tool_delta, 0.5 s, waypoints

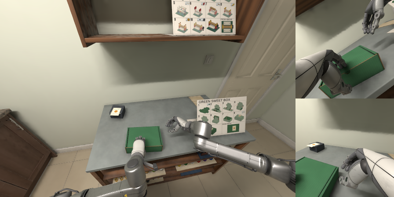R 147 572 435, -54 84 7, -8 -14 99, 24, tips 16 32 133, 25 71 135, 7 73 135, -11 74 131. L -31 634 327, 7 93 35, 8 34 -94, 60, tips 12 -13 134, 25 -89 135, 7 -90 135, -11 -89 131. Base. Camera 715, 0 59 81, 100 0 0

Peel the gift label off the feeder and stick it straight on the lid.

R500501501500500500506t499497501i500502501m500502501r500500500 L492485462500500500499t500500500i500501500m500502500r500500500
